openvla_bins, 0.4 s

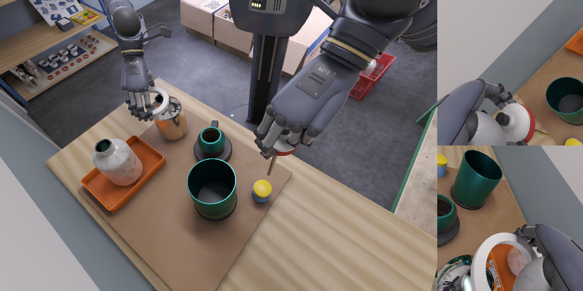R -213 -138 684, 5 54 84, 8 84 -54, 96, tips 15 -20 119, 21 114 120, 4 114 122, -12 111 119, -28 104 102. L 106 -16 363, 6 53 84, 77 -56 30, 54, tips 16 -12 125, 25 -81 126, 6 -81 126, -10 -43 56, -22 -41 51. Base. Camera 701, -6 -54 -84

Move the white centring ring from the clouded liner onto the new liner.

148 106 141 127 117 108 255 128 128 128 128 128 128 128 128 128 128 128 128 128 128 128 128 128 128 128 128 128 104 128 128 128 128 128 128 128 128 128 128 128 128 128 128 128 128 128 128
